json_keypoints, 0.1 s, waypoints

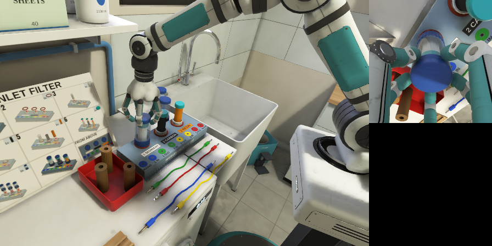R 664 19 163, 0 0 -100, -81 58 0, 54, tips 0 -34 147, 33 -11 147, 21 29 147, -21 28 147, -33 -11 147. Base. Camera 350 576 599, 23 -79 -57, -92 -36 14
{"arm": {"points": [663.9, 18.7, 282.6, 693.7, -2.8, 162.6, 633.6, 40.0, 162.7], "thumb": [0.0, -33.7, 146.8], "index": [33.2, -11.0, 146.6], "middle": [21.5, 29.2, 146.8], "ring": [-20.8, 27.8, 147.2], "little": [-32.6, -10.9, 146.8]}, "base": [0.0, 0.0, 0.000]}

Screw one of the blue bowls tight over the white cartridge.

{"arm": {"points": [664.0, 18.2, 282.3, 684.1, 1.3, 162.1, 642.3, 36.2, 162.6], "thumb": [0.0, -12.9, 137.2], "index": [5.8, -2.2, 132.4], "middle": [4.4, 5.5, 133.0], "ring": [-2.9, 3.8, 132.0], "little": [-4.9, -1.7, 132.6]}, "base": [0.7, 0.5, 0.000]}
